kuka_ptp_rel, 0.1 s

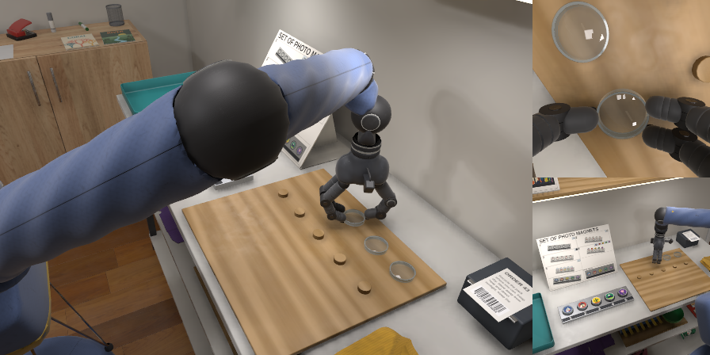R joints 129 31 -132 89 -71 33 -8, 853 -281 34, 1 1 -100, -86 50 0, 41, tips 0 -32 159, 15 31 160, -15 31 160. Torso joints 373. Base. Camera 338 -868 672, 36 74 -57, 90 -44 0

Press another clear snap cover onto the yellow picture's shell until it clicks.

PTP_REL {A1 0.92, A2 -0.83, A3 0.29, A4 0.66, A5 -0.03, A6 0.85, A7 1.31}
GRIP(26.4)
